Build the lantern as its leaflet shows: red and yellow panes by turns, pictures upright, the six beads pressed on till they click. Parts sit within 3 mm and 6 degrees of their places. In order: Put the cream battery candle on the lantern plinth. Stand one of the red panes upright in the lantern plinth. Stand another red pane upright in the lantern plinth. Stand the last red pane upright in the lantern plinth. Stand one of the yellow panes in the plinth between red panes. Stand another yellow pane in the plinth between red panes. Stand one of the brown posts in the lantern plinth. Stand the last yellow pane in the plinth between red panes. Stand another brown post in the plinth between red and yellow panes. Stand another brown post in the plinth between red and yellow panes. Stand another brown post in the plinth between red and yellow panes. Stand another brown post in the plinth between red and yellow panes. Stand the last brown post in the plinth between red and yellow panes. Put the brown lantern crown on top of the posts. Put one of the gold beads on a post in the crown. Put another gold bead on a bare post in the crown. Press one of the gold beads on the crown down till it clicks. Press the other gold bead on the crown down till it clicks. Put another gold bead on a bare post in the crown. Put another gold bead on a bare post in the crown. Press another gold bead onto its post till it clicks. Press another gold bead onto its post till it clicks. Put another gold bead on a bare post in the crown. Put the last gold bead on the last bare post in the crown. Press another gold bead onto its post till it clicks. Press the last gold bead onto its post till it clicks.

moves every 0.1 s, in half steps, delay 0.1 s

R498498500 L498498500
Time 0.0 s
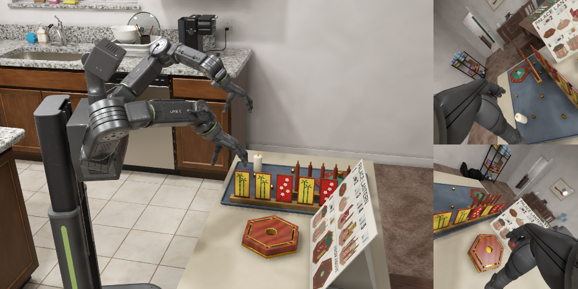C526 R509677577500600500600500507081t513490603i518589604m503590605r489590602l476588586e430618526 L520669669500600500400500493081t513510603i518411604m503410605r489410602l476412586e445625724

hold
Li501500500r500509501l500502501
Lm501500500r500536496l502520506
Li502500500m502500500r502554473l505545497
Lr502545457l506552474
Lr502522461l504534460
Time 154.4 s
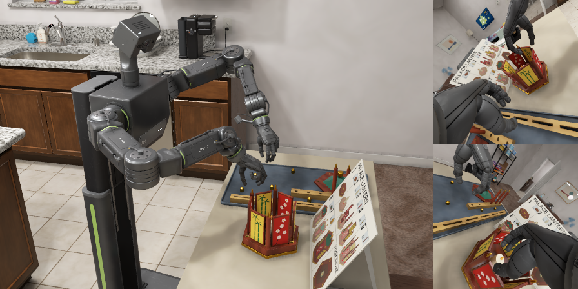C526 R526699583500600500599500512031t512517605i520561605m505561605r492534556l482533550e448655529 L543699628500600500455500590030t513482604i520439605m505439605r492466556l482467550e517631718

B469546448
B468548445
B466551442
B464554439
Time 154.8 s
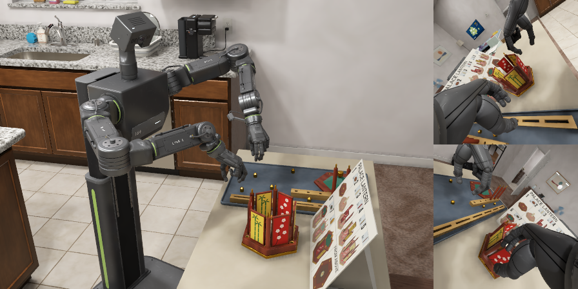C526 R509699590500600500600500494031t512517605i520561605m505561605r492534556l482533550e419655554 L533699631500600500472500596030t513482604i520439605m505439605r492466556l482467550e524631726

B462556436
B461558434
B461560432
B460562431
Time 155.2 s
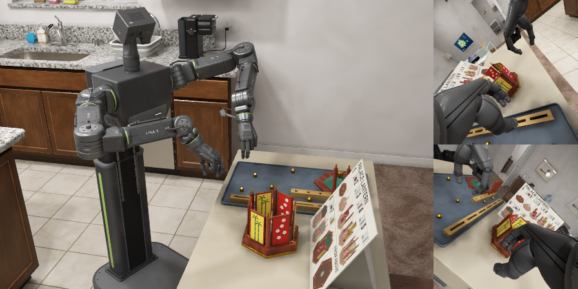C526 R493699600500600500597500477031t512517605i520561605m505561605r492534556l482533550e402655575 L523699637500600500489500599030t513482604i520439605m505439605r492466556l482467550e530631730

B459563430
B458563429
B458563428
B458564427
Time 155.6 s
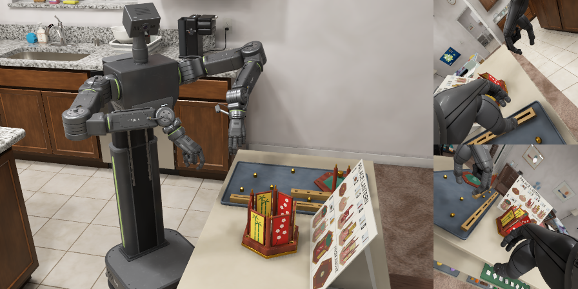C526 R474699619500600500589500455031t512517605i520561605m505561605r492534556l482533550e378655620 L513699647500600500512500599030t513482604i520439605m505439605r492466556l482467550e542631736

B459565427
B459564428
B459563429
B459562430
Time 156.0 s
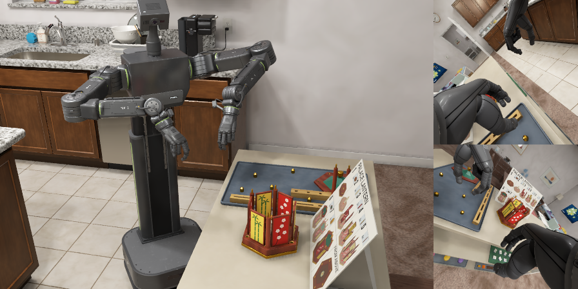C526 R462699638500600500578500437031t512517605i520561605m505561605r492534556l482533550e368655660 L505699657500600500533500594030t513482604i520439605m505439605r492466556l482467550e553632738

B460561431
B461559433
B462558435
B463556437
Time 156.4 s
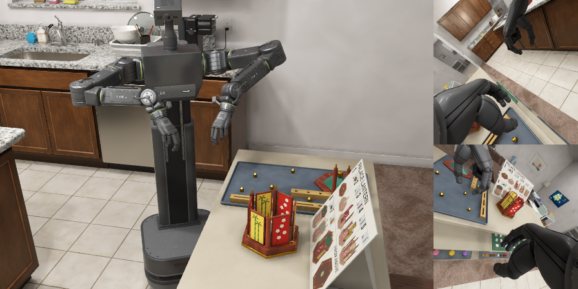C526 R454699658500600500563500423031t512517605i520561605m505561605r492534556l482533550e367655698 L500699669500600500551500586030t513482604i520439605m505439605r492466556l482467550e563631738

B464553439
B466550442
B467548446
B469545449
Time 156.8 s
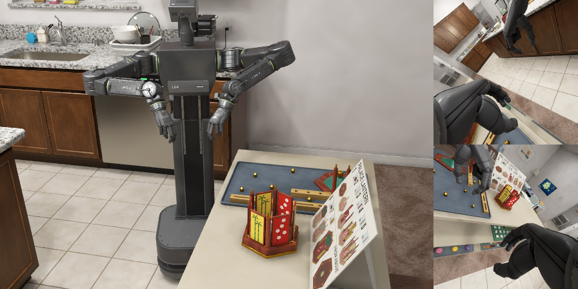C526 R451699677500600500549500413031t512517605i520561605m505561605r492534556l482533550e371655732 L498699679500600500565500576030t513482604i520439605m505439605r492466556l482467550e572631737

B471542452
L500498502 B474538456
B476535460
B479531465
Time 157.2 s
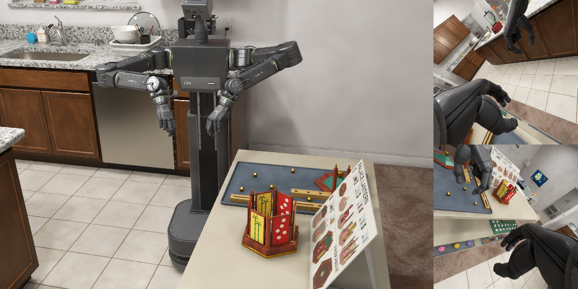C526 R450699691500600500537500407031t512517605i520561605m505561605r492534556l482533550e379655756 L498699687500600500575500566030t513482604i520439605m505439605r492466556l482467550e579631735

B481527469
B483523473
B486519477
B489515482
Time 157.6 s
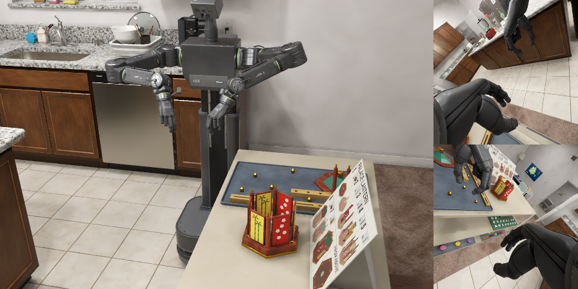C526 R451699699500600500530500405031t512517605i520561605m505561605r492534556l482533550e384655768 L498699692500600500580500560030t513482604i520439605m505439605r492466556l482467550e582631733

B492511488
B495507492
hold
B500506499
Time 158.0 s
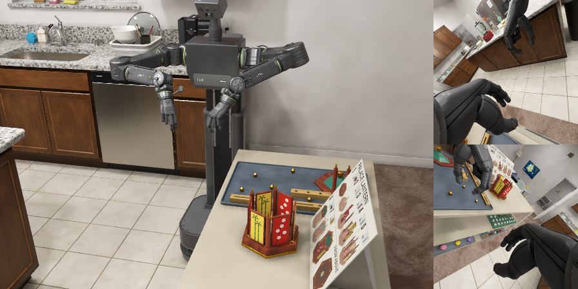C526 R452699703500600500527500404031t512517605i520561605m505561605r492534556l482533550e388655775 L498699694500600500582500558030t513482604i520439605m505439605r492466556l482467550e584631732

B501514501
B501525500
B501535500
B501545500
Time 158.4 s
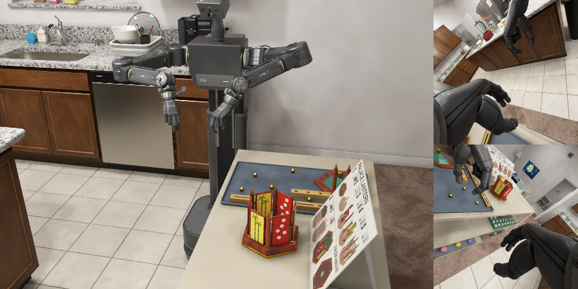C526 R457699701501600500527500404031t512517605i520561605m505561605r492534556l482533550e393655774 L504699692501600500582500558030t513482604i520439605m505439605r492466556l482467550e589631731

B502552500
B502557500
B502561500
B502564500
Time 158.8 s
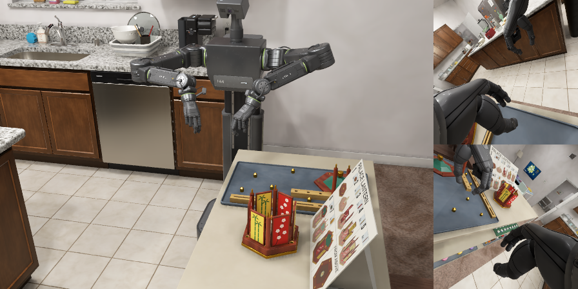C526 R483699693500600500527500404031t512517605i520561605m505561605r492534556l482533550e419655766 L530699684500600500582500558030t513482604i520439605m505439605r492466556l482467550e616631723

B503564500
B503562500
B502559500
B502554500
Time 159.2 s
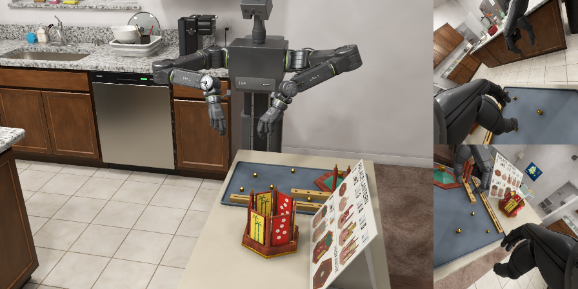C526 R506699686500600500527500404031t512517605i520561605m505561605r492534556l482533550e439655759 L553699677500600500582500558030t513482604i520439605m505439605r492466556l482467550e635631717

B502547500
B501539500
B501529500
B501519500
